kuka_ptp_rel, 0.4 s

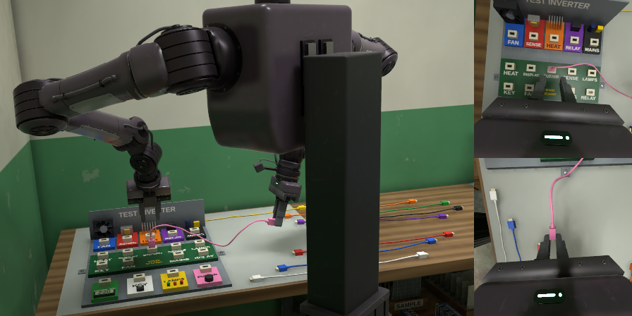R joints 32 85 -85 129 -33 -26 54, 254 -246 930, 12 23 -97, 86 -51 -1, 11. L joints 74 32 -105 103 -43 -31 112, 481 20 977, 37 -27 -89, -58 -82 0, 28. Torso joints 905. Base. Camera -612 840 1442, 66 -71 -23, -74 -67 -5

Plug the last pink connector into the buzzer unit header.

R: PTP_REL {A1 -1.18, A2 4.04, A3 -0.80, A4 -0.75, A5 20.58, A6 21.72, A7 -8.89}
R: GRIP(0.0)
L: PTP_REL {A1 3.66, A2 6.43, A3 5.99, A4 15.02, A5 -7.70, A6 1.95, A7 13.37}
L: GRIP(35.7)
